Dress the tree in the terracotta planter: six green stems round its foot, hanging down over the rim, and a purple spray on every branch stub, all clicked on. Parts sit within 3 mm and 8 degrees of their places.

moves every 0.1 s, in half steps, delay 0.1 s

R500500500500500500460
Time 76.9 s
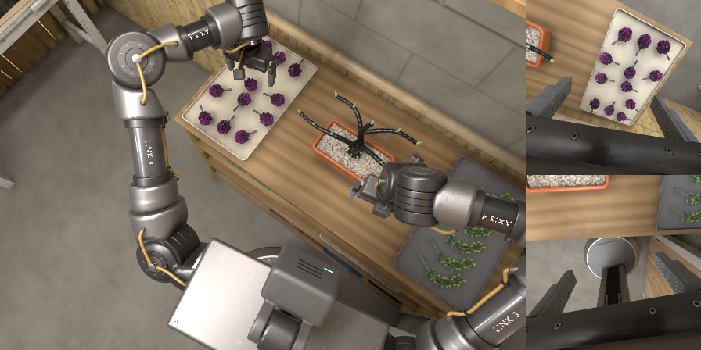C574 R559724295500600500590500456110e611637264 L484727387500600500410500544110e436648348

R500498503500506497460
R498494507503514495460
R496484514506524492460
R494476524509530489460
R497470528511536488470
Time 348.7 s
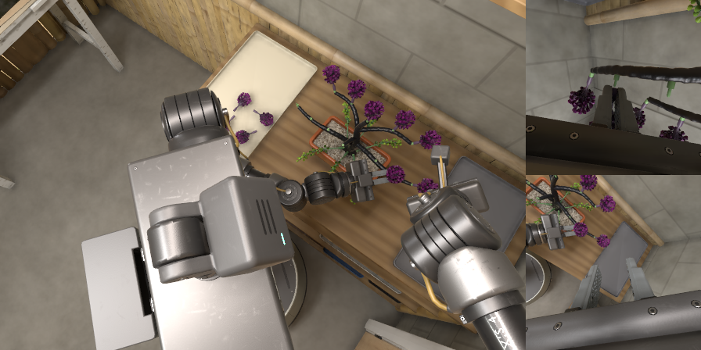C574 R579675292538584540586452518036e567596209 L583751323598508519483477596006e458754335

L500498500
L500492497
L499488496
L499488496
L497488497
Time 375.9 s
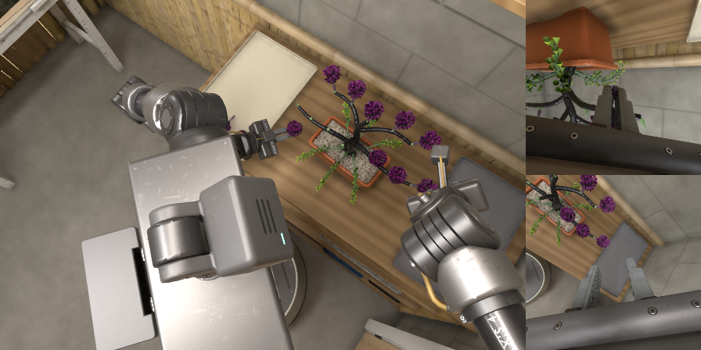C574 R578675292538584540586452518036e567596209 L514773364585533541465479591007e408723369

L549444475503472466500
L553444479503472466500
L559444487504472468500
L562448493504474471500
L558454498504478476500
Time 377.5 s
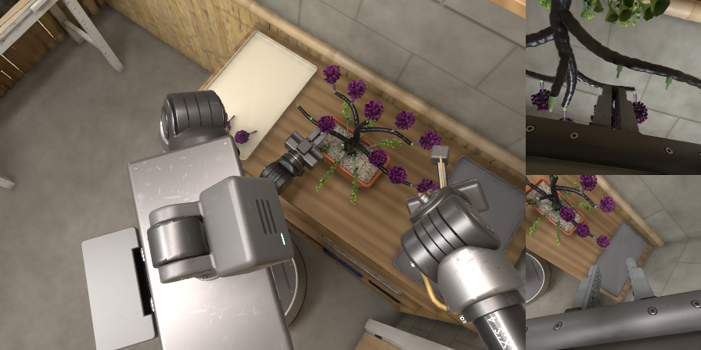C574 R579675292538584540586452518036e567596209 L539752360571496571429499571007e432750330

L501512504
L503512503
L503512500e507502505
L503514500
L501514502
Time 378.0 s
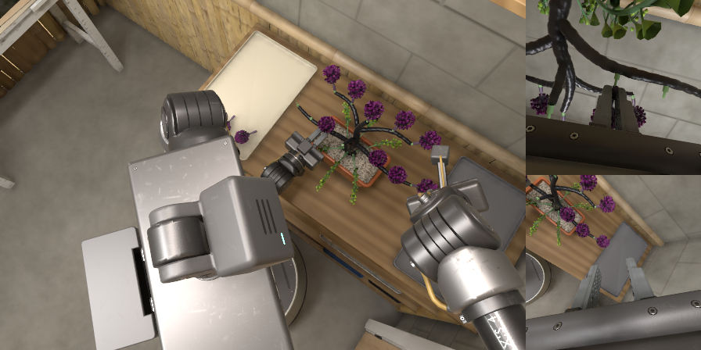C574 R579675292538584540586452518036e567596209 L539755361571496571429499571007e433750331

L500516503500500503500
L500514503
L500516503
L501520504
L501526504
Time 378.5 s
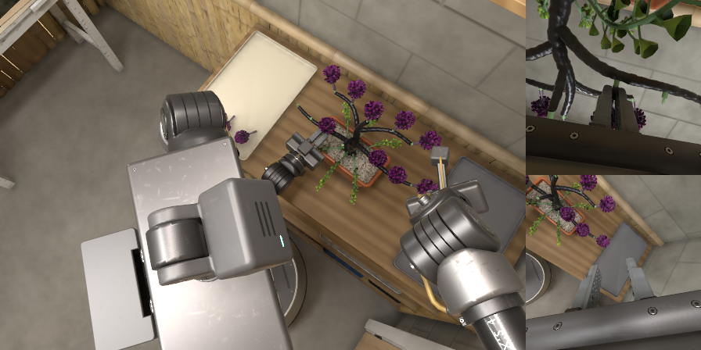C574 R578675292538583540586452518036e567596209 L540756362571495570429498571007e434750332

L503502503498500501500
L500504503
hold
hold
hold
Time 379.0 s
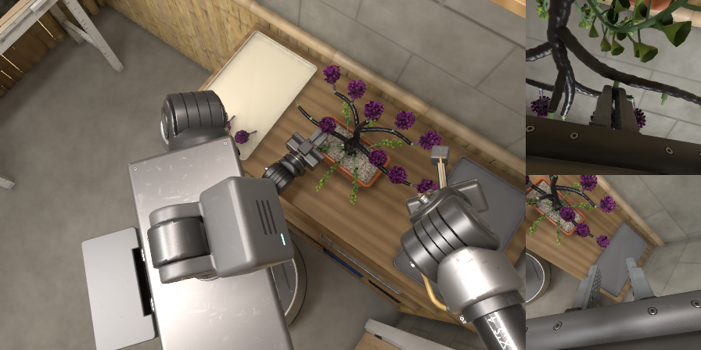C574 R579675292538584540586452518036e567596209 L540757362571494571429499571007e434750331

hold
L497502500498500504500
L496500498
L496498498
L496498498498500501500
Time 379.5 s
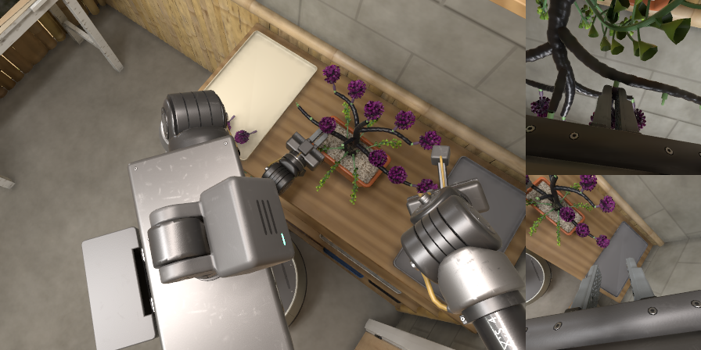C574 R579675292538584540586452518036e567596209 L540757362571496571429498571007e434750331

hold
hold
L499498498
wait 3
L499498498500500500520
hold
hold
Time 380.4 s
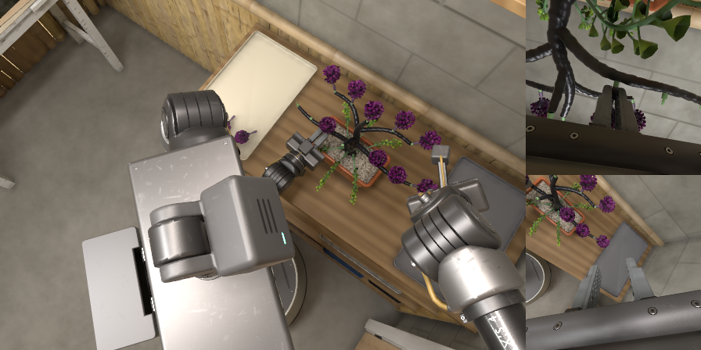C574 R579675292538584540586452518036e567596209 L540757362571496571429498571007e434750331

hold
hold
hold
L491502492
L468502472
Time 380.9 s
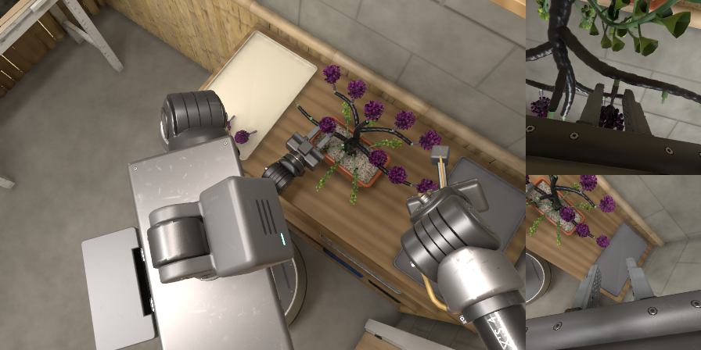C574 R578675292538584540586452518036e567596209 L540756361571496571429498571027e434750331

L449504454501502504500
L440506456503508513500
L446508472506516523500
L454514494509522529500
L461518509509524532500
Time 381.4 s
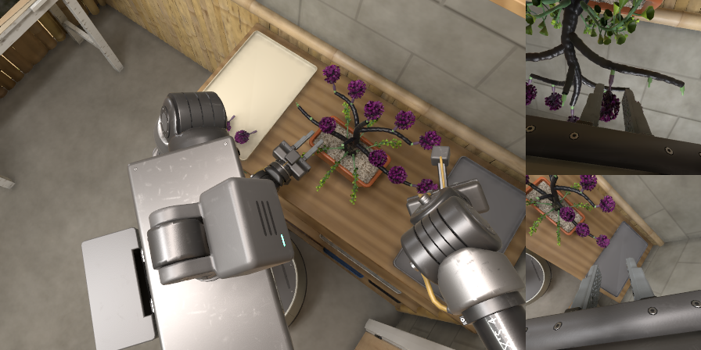C574 R578675292538584540586452518036e567596209 L529758354574501567433491574027e422746330

L464520517510524534500
L464518520510522534500
L461520522510522534500
L457520523508522535500
L455522527508524535500e470436598
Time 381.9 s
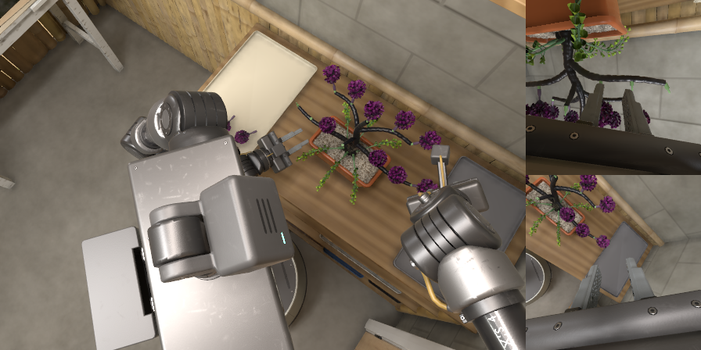C574 R579675292538584540586452518036e567596209 L520762357583518553454470583027e410735348

L452524530510524534500
L449526532510522534500
L444526533510522534500
L442526533508522535500
L437526534510522534500
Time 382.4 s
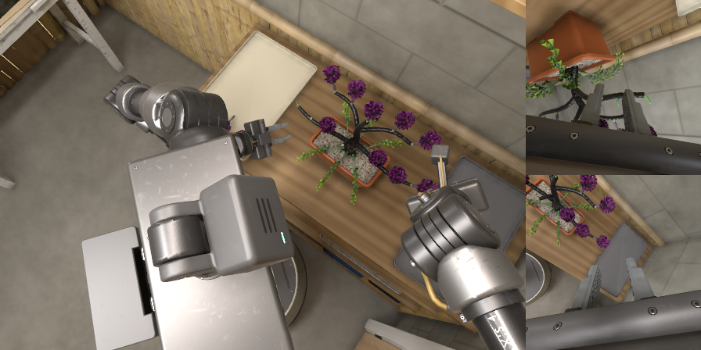C574 R579675292538584540586452518036e567596209 L508768364584539539481454587027e404719370

L434528537511522535500
L431528539511522535500
L430526538511520535500
L426526536511520535500
L423526536511520535500e543424571
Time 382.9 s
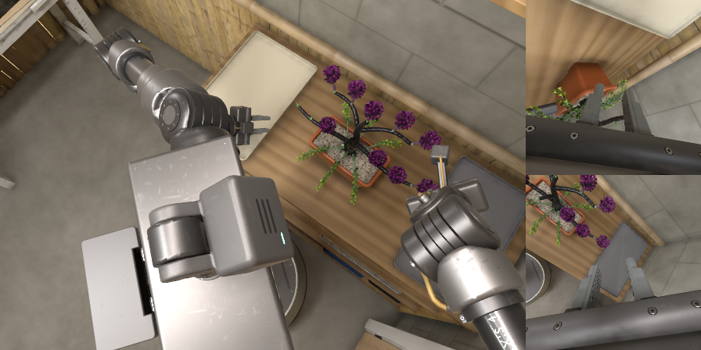C574 R579675292538584540586452518036e567596209 L492774373576559528512445583027e405698390

L420526535511522535500e562432571
L421524537511520535500e567440564
L420524535513520534500e562450552
L419522537513520534500e552454540
L417522535513522534500e544460531
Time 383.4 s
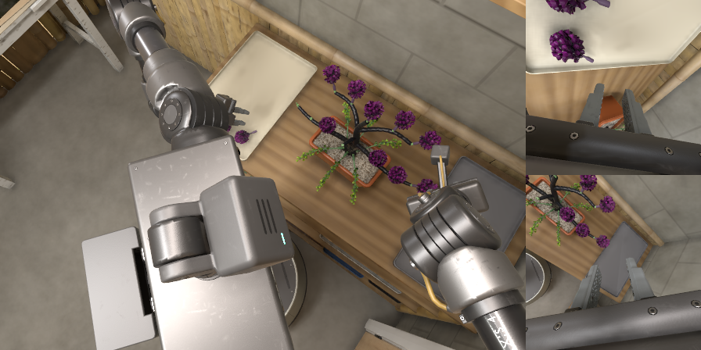C574 R579675292538584540586452518036e567596209 L474780381561576522541446573027e418682405

L418522532513520534500e537466526
L419520531513520534500e528472518
L419520531514520535500
L419520531514520535500
L419520528514520535500
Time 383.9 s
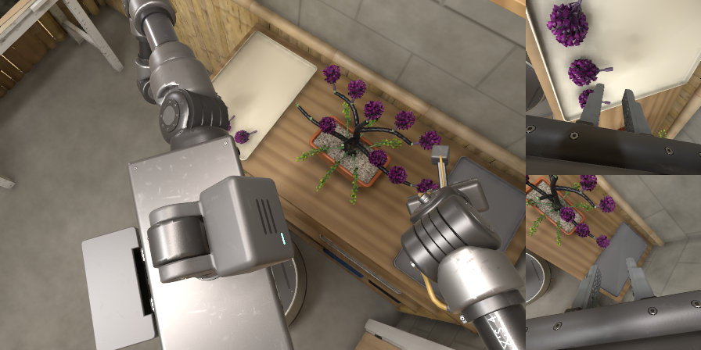C574 R579675292538584540586452518036e567596209 L454785390542588522567454558027e426674411

L422520529513520534500
L427520528511520532500
L437524527510518531500
L450528524509516526500
L466526518507510518500
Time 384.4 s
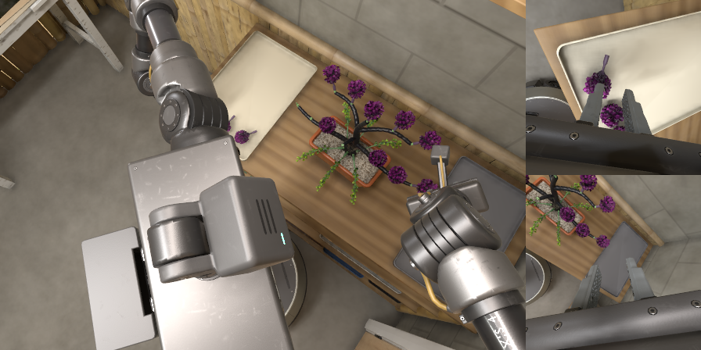C574 R579675292538584540586452518036e567596209 L436791397521594526586470541027e428672412

L482516510503506510500
hold
hold
hold
hold
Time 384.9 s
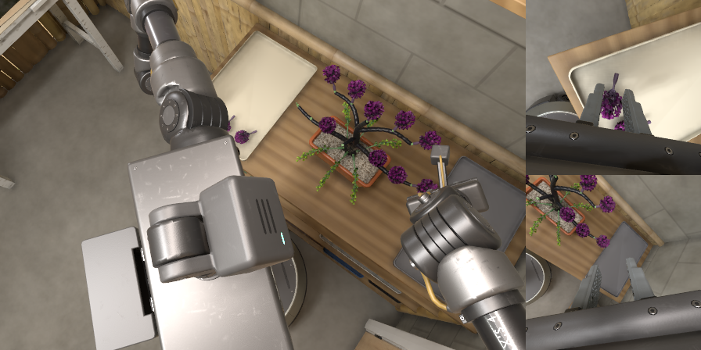C574 R579675292538584540586452518036e567596209 L431794399514595528590476536027e428673412

L505518506
L509536511
L512544514
L510538512499498498500
L509532511
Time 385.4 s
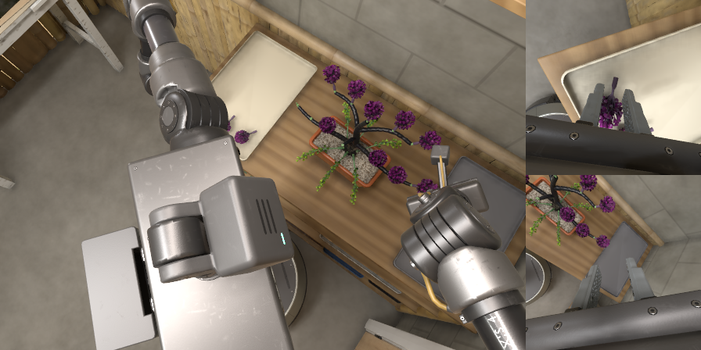C574 R578675292538584540586452518036e567596209 L433800401514595528590476536027e426676410

L506526508
L502520506
L501516504
hold
L500504500
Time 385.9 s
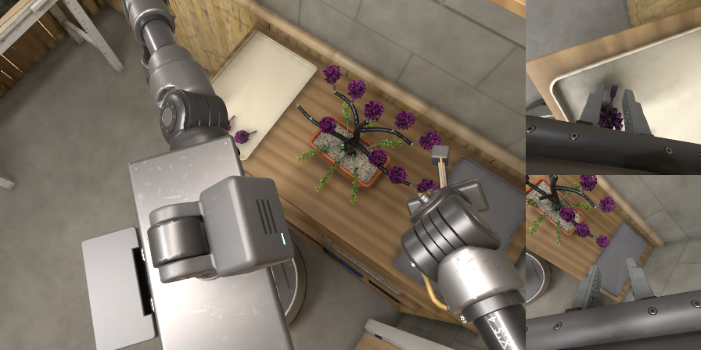C574 R579675292538584540586452518036e567596209 L434806403514595528590476537027e424680409

hold
L500500500501500502473
hold
L502500499500500500500
hold
hold
